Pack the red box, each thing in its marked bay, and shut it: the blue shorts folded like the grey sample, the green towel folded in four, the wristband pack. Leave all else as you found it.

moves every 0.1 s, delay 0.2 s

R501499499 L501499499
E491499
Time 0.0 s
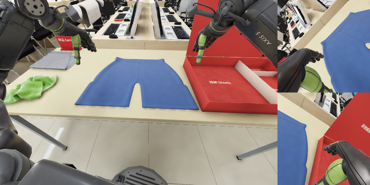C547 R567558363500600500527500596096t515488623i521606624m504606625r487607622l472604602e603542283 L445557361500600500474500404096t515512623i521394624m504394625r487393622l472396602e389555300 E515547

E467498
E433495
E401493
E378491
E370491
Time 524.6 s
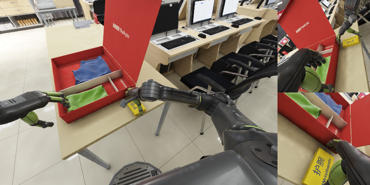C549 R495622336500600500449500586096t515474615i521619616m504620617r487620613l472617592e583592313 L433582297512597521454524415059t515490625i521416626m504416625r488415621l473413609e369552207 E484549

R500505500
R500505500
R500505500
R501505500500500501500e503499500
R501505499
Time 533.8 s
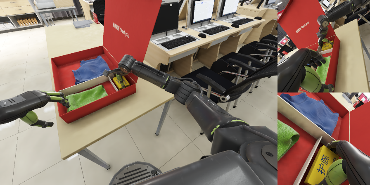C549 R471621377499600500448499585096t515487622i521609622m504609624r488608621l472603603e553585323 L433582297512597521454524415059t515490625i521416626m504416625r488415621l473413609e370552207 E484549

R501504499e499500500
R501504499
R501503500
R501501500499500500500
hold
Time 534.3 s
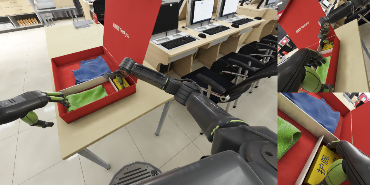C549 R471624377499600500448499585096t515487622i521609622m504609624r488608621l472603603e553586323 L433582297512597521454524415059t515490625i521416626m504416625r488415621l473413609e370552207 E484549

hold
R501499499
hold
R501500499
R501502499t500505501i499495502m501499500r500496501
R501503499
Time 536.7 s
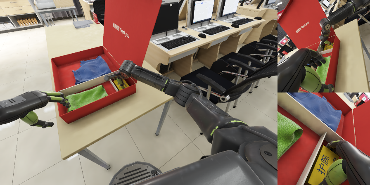C549 R471627377500600500448500585096t514487622i521609622m505609623r488608621l472603603e553587322 L433582297512597521454524415059t515490625i521416626m504416625r488415621l473413609e370552207 E484549

Rt500497498i500504498m500504498r500504498l500503498
Rt499495498i500505497m500506497r500505497l500504497
Rt500492496i500507496m500507496r500509494l500509493
Rt499494497i500504498m500505497
Rt500496498m500503498r500505497
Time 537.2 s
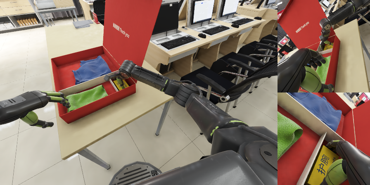C549 R471627377500600500448500585096t514482619i521613619m504613621r488612619l473604602e553587322 L433582297512597521454524415059t515490625i521416626m504416625r488415621l473413609e370552207 E484549

Rt501498499i500501500
Rm500501500l499504497
hold
hold
Rl499504497
hold
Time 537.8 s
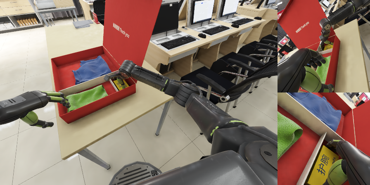C549 R471627377500600500448500585096t515477617i521617617m504618619r488618614l473612597e553587322 L433582297512597521454524415059t515490625i521416626m504416625r488415621l473413609e370552207 E484549

hold
R501496499
R501492499
R501487500
R501483500500500499500
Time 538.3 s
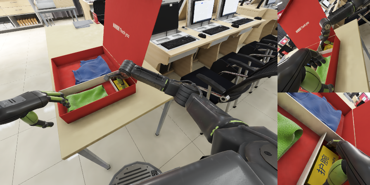C549 R471627377500600500448500585096t515477617i521617617m504618619r488618614l472615594e553587322 L433582297512597521454524415059t515490625i521416626m504416625r488415621l473413609e370552207 E484549

R501480499
R500478498
R501477498
R501477498
R500476499
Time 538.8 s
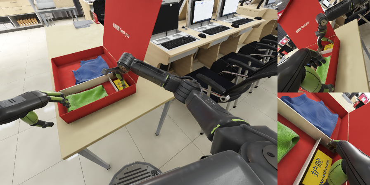C549 R471618377501600500448500585096t515477617i521617617m504618619r488618614l472615594e552583324 L433582297512597521454524415059t515490625i521416626m504416625r488415621l473413609e370552207 E484549

R499476498
R499478497
R500480496
R502481493
R503481490
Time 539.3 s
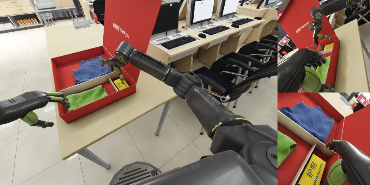C549 R471605376501600500448500585096t515477617i521617617m504618619r488618614l472615594e551578326 L433582297512597521454524415059t515490625i521416626m504416625r488415621l473413609e370552207 E484549

R505482487
R506484484e507493502
R507486484
R506489485
R505492489
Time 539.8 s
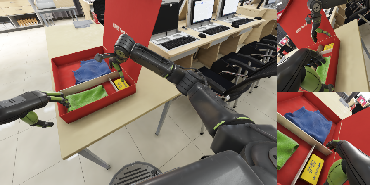C549 R472596369501600500448500586096t515477617i521617617m504618619r488618614l472615594e553575327 L433582297512597521454524415059t515490625i521416626m504416625r488415621l473413609e370552207 E484549

R503495492
R502497496
hold
hold
E503492
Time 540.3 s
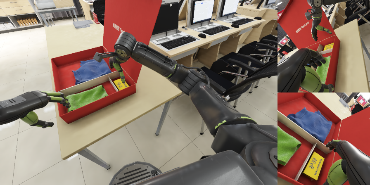C549 R474593365501600500448500586096t515477617i521617617m504618619r488618614l472615594e555574327 L433582297512597521454524415059t515490625i521416626m504416625r488415621l473413609e370552207 E484549

E512470
E522444
E528428
E525435
hold
hold
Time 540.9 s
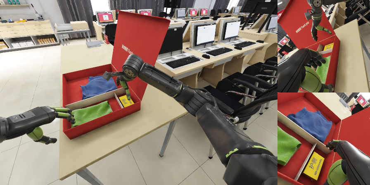C541 R481596365501600500453500588096t515477617i521617617m504618619r488618614l472615594e560576323 L437585299513597521449524417059t515490625i521416626m504416625r488415621l473413609e369555212 E487540

hold
hold
hold
hold
hold
R503496496500501502500t500501501i500498501m500499500r500499501l500499501 L500499499
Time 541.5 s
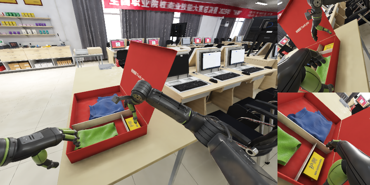C530 R490600365501600500459500591096t515477617i521617617m504618619r488618614l472615594e567580317 L442589302514597520444524421059t515490625i521416626m504416625r488415621l473413609e368559220 E491530

R505493493501502505500t500503502i500496502m500496502r500496503l500496503 L498499499
R507490490501504507500t500503501i500498501m500499500 L497499499500499500500
R508487487501505509500t500501501i500496503m500496503r500495503l500496503 L495500498
R508485484501506512500t500503502i500496503m500496503r500496503l500497502 L493500498500498501500
R509483484501507513500t500506504i500495503r500495503l500495504 L492500498
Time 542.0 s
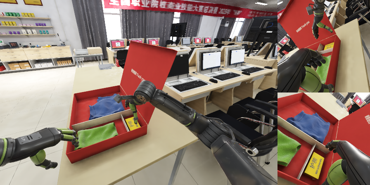C530 R492597362493600501463496593096t515479618i521615619m504616619r488615617l472611597e570582316 L440589302514597520444524421059t515490625i521416626m504416625r488415621l473413609e368559219 E491530

R509483485502507514500t500505503i500494504m500495503r500495503l500495504 L492500499500498500500
R509484486502507514500t500506503i500494503m500495503r500493502 L492501499
R508484488501507514500t500507502i500495502m500495502l500496502 L491501498500498500500
R507484490501507514500t500506502i500496502m500494501r500495500l500496502 L490500498
R507484491501507514500t500504501i500497501m500495500r500497500l500498501 L490500498500498501500
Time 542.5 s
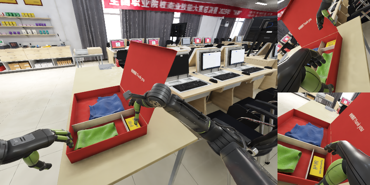C530 R495588354469595507478485596096t515486622i521607624m504608625r488606621l472605602e578587312 L435590301514597520447524419059t515490625i521416626m504416625r488415621l473413609e368558214 E491530

R507485493502507513500i500497501m500494501r500496500l500501500 L490501498500497501500
R508484494502508513500i500495500m500495500l500501500 L489501498500497500500
R508485494501507514500t500504501i500495500m500499500r500496500l500496502 L488501498500497500500
R508486495501507514500t500508502i500498501m500499500l500495503e510508492 L488501498501497500500
R509485497502507514500t500507500i500496500m500495500r500496500l500498501 L488501498500497500500
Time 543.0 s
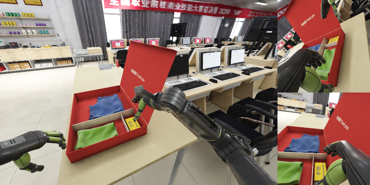C530 R497580351447583516496479598093t515491624i521599625m504600625r488601621l472603603e583592308 L429591301513597521451524416059t515490625i521416626m504416625r488415621l473413609e369558209 E491530

R509485497502507514500t500504501i500497500m500498500l500497502 L488501498500497501500
R509487497502507513500t500501499i500498499m500496500r500495500l500498501 L488501498500497501500
R509487497501507513500i500500499m499500500l500497501 L488501498500497500500
R509487497501507514500t500503500i500499500m500498500r500496500l500496502 L488501498500498500500
R509487497502507514500t499503500i500495500m500495500 L489501498500498500500
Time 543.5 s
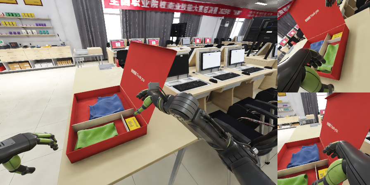C530 R501572350430567526515477596082t515499625i521596625m504596625r488594621l472597606e587597304 L422592300511597522455524414059t515490625i521416626m504416625r488415621l473413609e371557203 E491530

R510488498502508514500t500503500i500497500m500499500r500497500l500498501 L489501498500497500500
R511488498502508514500t500507500i500496500m500498500 L489501498
R511488498502507514500t500504500i500496500m500495500r500497500l500497501 L489501498500498501500
R511489498501507514500m500495500 L489502498501497500500
R512489498501507514500t500502500i500496500m500495500r500497500l500497501e499510493 L490502498501497500500
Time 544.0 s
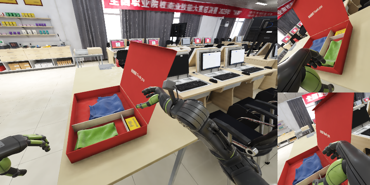C530 R505564349420546539534481592072t515504625i521591625m504593625r488590621l473592608e588603300 L415593299511597522459525412059t515490625i521416626m504416625r488415621l473413609e372556198 E491530

R513489499502507514500i500499500m499500500 L490502498500498500500
R514489500502507513500t500507500i500496500m500499500r500497500l500497500 L490501498500498500500
R514489500502507513500t499500500i500499500 L490502498500498500500
R515490501502508514500t500504500i500496500m500497500r500497500l500497500 L489502497500498501500
R515491503502508514500t500501500m500495500 L489502497500498500500
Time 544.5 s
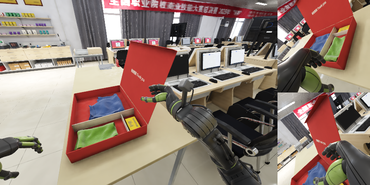C530 R512557349417523551549489586062t515509625i521585625m504588625r488586621l473587609e586609295 L409594298510597524463525411059t515490625i521416626m504416625r488415621l473413609e374556194 E491530

R516490504502507514500t500503500i500496500m500495500r500496500l500498500 L490502497501497500500
R517490505501507514500t500499500i500499500m500499500 L489502497e503504492
R518491506501507514500t500504500i500497500m500499500r499497500l499497500 L489503497500498500500e503502495
R520491508502507514500t500503500m500496500e493508494 L489503497500497500500e503500494
R523492511502508514500m500498500r500497500l500497500e494507493 L489504496500497500500
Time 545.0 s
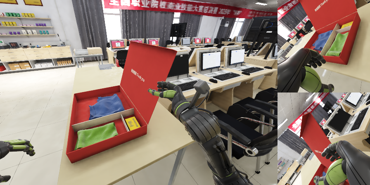C530 R519552351421502561561500579057t515511625i521582625m504583625r488582621l473584609e582616291 L403596297509597525467526409059t515490625i521416626m504416625r488415621l473413609e375556190 E491530

R526491513502508514500t500502500i500498500m500496500r500498500e493506494 L488503496500497501500
R527493514501507514500t500503500i500498500m500499500r500498500l500498500e493506496 L488504496
R525493514501506512500i500498500m500496500e494505497 L490504497500498500500
R522494513502506510500t500504500i500497500m500499500r500498500e494503498 L491503497500498500500
R517496510501505508500t500501500i500499500m500497500r500499500 L494502498500498500500
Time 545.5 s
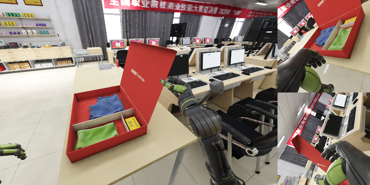C530 R533546358434480572570516569049t515515625i521578625m504580625r487579621l473580609e578619288 L396599295507597525471526408059t515490625i521416626m504416625r488415621l473413609e377556187 E491530

R512497506501503505500 L497501498
R507498503m500499500 L499500499
R503500501500500501500 L500499500
hold
hold
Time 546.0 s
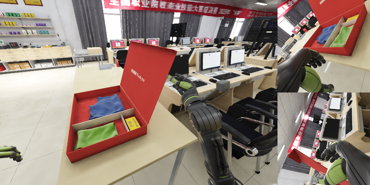C530 R540545362440472575572522566045t515517625i521577625m504577625r487578621l472580609e576621288 L393600294507596525474526407059t515490625i521416626m504416625r488415621l473413609e378556185 E491530

hold
Rt500502500i500499500r500499500l500499500
R500499502t500501500m500499500
R499499505
R499500506t500502500i500499500r500498500l500498500
R499500506t500507499i500497500m500499500
R499499505t500502500i500499500l500498500
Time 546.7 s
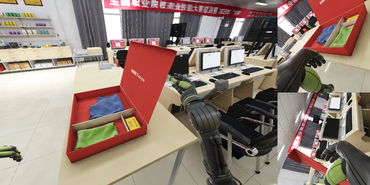C530 R539545363440472575572522566043t515518625i521576625m504576625r487577621l472579609e576621288 L393600294507596525473526407059t515490625i521416626m504416625r488415621l473413609e378556185 E491530

R499499505t500499500i500499500m500498500
R499500505499501501500m500499500
R499500506t499500500i500499500m500499500r500499500l500499500
R499500506t500504500i500498500r500498500l500498500
R500500505t500509499i500496500m500498500
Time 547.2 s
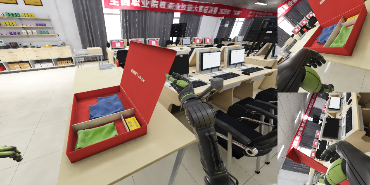C530 R538545366441472576572523565040t515520625i521574625m504574625r487575621l473577609e574620290 L393600294507596525473526407059t515490625i521416626m504416625r488415621l473413609e378556185 E491530

R500500505t500503500i500498500m500499500
R499499505t500498500i501500500m500499500
R499499505t500495500i500501500
R499499505t500499500i500499500r500497500l500497500
R499500505t500506499i500497500m500499500
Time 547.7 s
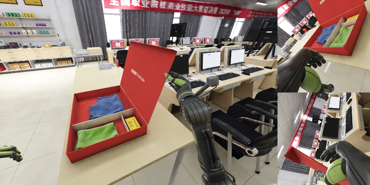C530 R537545369441472576572523565034t515523624i521572625m504573625r487573621l473575609e572620291 L393600294507596525473526407059t515490625i521416626m504416625r488415621l473413609e378556185 E491530

R499500505t500502500i500498500m500497500l500498500e500498503
R499500505t500503500i500498500m500498500e501498503
R499500505t500498500i500501500m500498500
R499499506i500501500
R499499506t500501500i500499500r500498500l500497500
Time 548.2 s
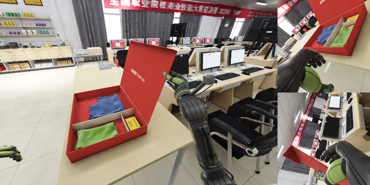C530 R536545372441472576572523565029t515526624i521569625m504571625r487570621l473572609e572618292 L393600294507596525473526407059t515490625i521416626m504416625r488415621l473413609e378556185 E491530

R499499505t501507499i500496499m500499499
R499500505t500501500i500499500m500499500r500498500l500498500
R499500505t500504500i500498500m500498500
R499500505t500499500i500501500m500501500
R499500505t500504500i500498500m500499500r500499500l500499500
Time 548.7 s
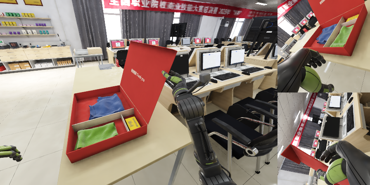C530 R534544375441472576572523565026t515528624i521568625m504569625r487568621l473570609e570618294 L393600294507596525473526407059t515490625i521416626m504416625r488415621l473413609e378556185 E491530

R499499505t500499500i500499500
R499499505t500504499i500497500m500498500r500499500
Rt500499500i500501500m500501500
R500500501t500503500i500499500m500499500
Rt500497501i500501500
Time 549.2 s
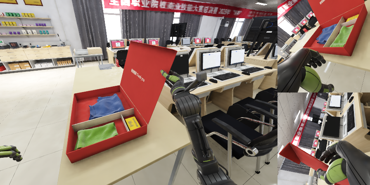C530 R533545378441472576572523565021t515530623i521566625m504568625r487567621l473569609e569617295 L393600294507597525473526407059t515490625i521416626m504416625r488415621l473413609e378556185 E491530

Rm500498500
hold
R500499499
R499498498501500500500
R497497498501500499500
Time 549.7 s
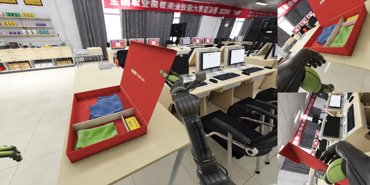C530 R533545378441472576572523565023t515528624i521567625m504567625r487567621l473569609e568617295 L393600294507597525473526407059t515490625i521416626m504416625r488415621l473413609e378556185 E491530

R496498498501500498500
R496498497501500498500
R497498497501500498500
R497498497i500499500
R496498497501500499500e502498501
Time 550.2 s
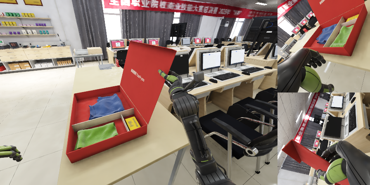C530 R531544377440472575573520565024t515528624i521567625m504567625r487567621l473569609e567617295 L393600294507597525473526407059t515490625i521416626m504416625r488415621l473413609e378556185 E491530

R496497497502499498500e503498501
R496497498e500499500
R496498498501500498500e498500501
R496498497501500498500
R496499497501500498500
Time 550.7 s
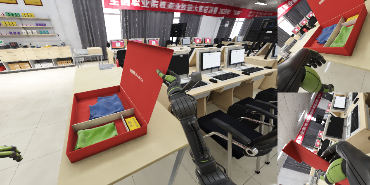C530 R528543375439473574573516566023t515528624i521567625m504567625r487567621l473569609e568617295 L393600294507597525473526407059t515490625i521416626m504416625r488415621l473413609e378556185 E491530

R496498498
R496498498501500499500
R496498497501500498500
R496498497501500498500
R496498498502500498500
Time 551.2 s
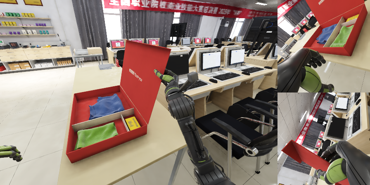C530 R525542374438473574574513566023t515528624i521566625m504567625r487567621l473569609e566617296 L393600294507597525473526407059t515490625i521416626m504416625r488415621l473413609e378556185 E491530

R496498498502500498500
R496499498501500498500
R496499497
R496499497501500499500
R496498498501500498500
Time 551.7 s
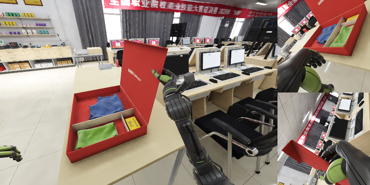C530 R522542373437474573574508566023t515528624i521566625m504567625r487567621l473569609e565617296 L393600294507597525473526407059t515490625i521416626m504416625r488415621l473413609e378556185 E491530

R496498498501500498500
R496499497501500498500
R496499497501500498500
R497499498501500498500e502498501
R496499498501500498500e502498501
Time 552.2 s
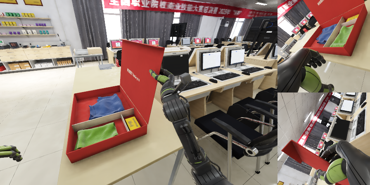C530 R519541371436475573575504567023t515528624i521566625m504567625r487567621l473569609e564617296 L393600294507597525473526407059t515490625i521416626m504416625r488415621l473413609e378556185 E491530

R496499498501500498500
R496499497501500499500
R496499497501500499500
R496499498501500498500
R496498498501500498500
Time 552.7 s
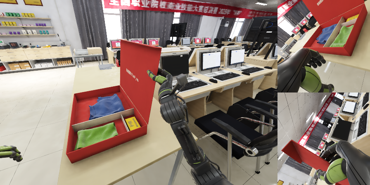C530 R517541370436476573575501566023t515528624i521566625m504567625r487567621l473569609e564616296 L393600294507597525473526407059t515490625i521416626m504416625r488415621l473413609e378556185 E491530

R496499498501500498500
R496499497501500498500
R496499497502500498500
R496499498
R496500498501500499500
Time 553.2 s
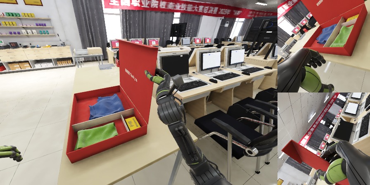C530 R514541369435477572575496566023t515528624i521566625m504567625r487567621l473569609e563616296 L393600294507597525473526407059t515490625i521416626m504416625r488415621l473413609e378556185 E491530

R496500498501500498500
R496500498501500498500
R497499498501500498500
R496499497
R496500497501500498500
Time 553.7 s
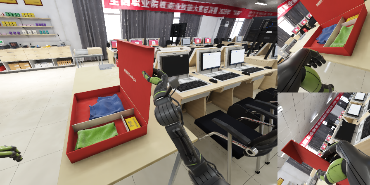C530 R511541368434477572575493566023t515528624i521566625m504567625r487567621l473569609e562617296 L393600294507597525473526407059t515490625i521416626m504416625r488415621l473413609e378556185 E491530

R496500497501500498500e502499501
R497499498501500498500
R496499498
R496500498501500498500
R496500497501500498500
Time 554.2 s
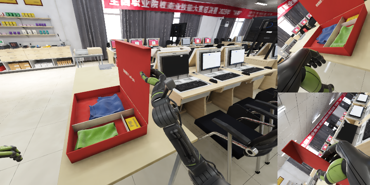C530 R508541366433478571574488566023t515528624i521566625m504567625r487567621l473569609e562616297 L393600294507597525473526407059t515490625i521416626m504416625r488415621l473413609e378556185 E491530

R496500498501500498500
R496500498501500498500
R496500498501500498500
R496499497501500499500
R496499497501500499500e501499502
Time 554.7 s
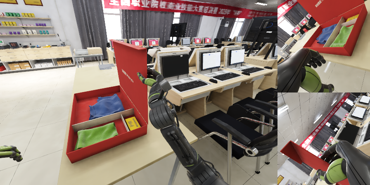C530 R505541365432480571574485566023t515528624i521566625m504567625r487567621l473569609e561617297 L393600294507597525473526407059t515490625i521416626m504416625r488415621l473413609e378556185 E491530

R496500498501500498500e504498502
R497500498501500498500e504498502
R496500498501500498500e502498502
R496500497501500498500e502498502
R496500497501500498500e503498502
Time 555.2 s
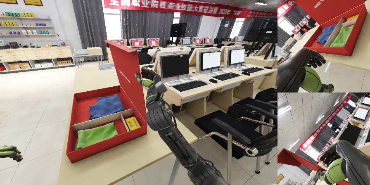C530 R503542364432480571573481565024t515528624i521566625m504567625r487567621l473569609e561616297 L393600294507596525473526407059t515490625i521416626m504416625r488415621l473413609e378556185 E491530

R496500498502499499500e503498502
R497500498501499499500e503498502
R497500498501500498500e501498502
R498500498
hold
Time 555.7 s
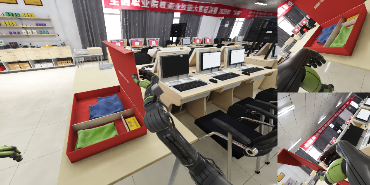C530 R500542363431481570572477565024t515528624i521566625m504567625r487567621l473569609e563615298 L393600294507597525473526407059t515490625i521416626m504416625r488415621l473413609e378556185 E491530

hold
hold
R498500499501500499500
R494501497501500497500
R490502495502500496500
R487503494503500495500
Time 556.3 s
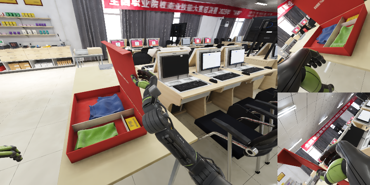C530 R499542362431481570572475565024t515528624i521566625m504567625r487567621l473569609e562615298 L393600294507596525473526407059t515490625i521416626m504416625r488415621l473413609e378556185 E491530

R484505493503500494500
R482506492504500493500e496500501
R481507491504500492500e498499501
R481507491504500492500
R481507491505499492500
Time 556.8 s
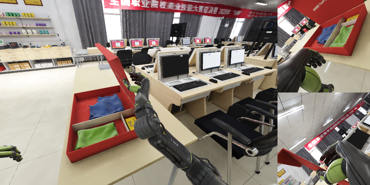C530 R489545358429486569568463563024t515527624i521566625m504567625r487567621l473569609e560615298 L393600294507597525473526407059t515490625i521416626m504416625r488415621l473413609e378556185 E491530

R482509492505499492500
R482509492504499492500
R482510492504499492500t499500500e496500501
R483510492504499492500e497500501
R483511492504500493500e497500500
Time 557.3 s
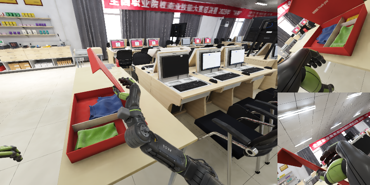C530 R479550353426491567561448560024t515527624i521566625m504567625r487567621l473569609e558616298 L393600294507597525473526407059t515490625i521416626m504416625r488415621l473413609e378556185 E491530

R483512492504499493500e497500499
R484513492504499492500
R485513493504499492500t500501500
R485513493504499492500
R486514493503499492500
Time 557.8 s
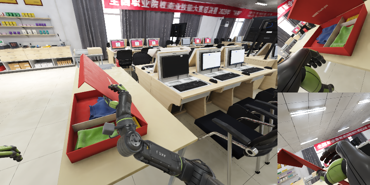C530 R470557349425496566552436556025t515526625i521566625m504567625r487567621l473569609e557616297 L393600294507596525473526407059t515490625i521416626m504416625r488415621l473413609e378556185 E491530

R486515494503499492500t500502499
R486516494504499492500e500499501
R487516494504499492500
R488516494504499492500
R488516494504499492500t500502500
